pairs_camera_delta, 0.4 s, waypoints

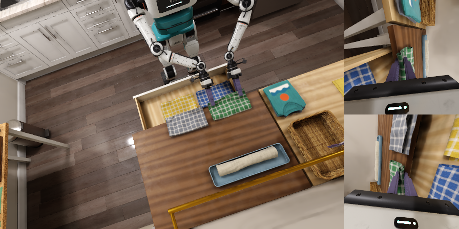R 272 -72 1235, 33 93 14, -3 -14 99, 18. L 455 -137 1232, 33 93 15, 3 15 -99, 18. Base. Camera 1976, -14 -34 -93

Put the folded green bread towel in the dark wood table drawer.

R: position x=+0 y=-1 z=+3 rotation rx=-0.1 ry=+0.1 rz=-0.1 grip=-9 | L: position x=+0 y=-2 z=+2 rotation rx=+0.0 ry=+0.1 rz=+0.0 grip=-9 | base forward=+0 left=+0 turn_left=+0.0
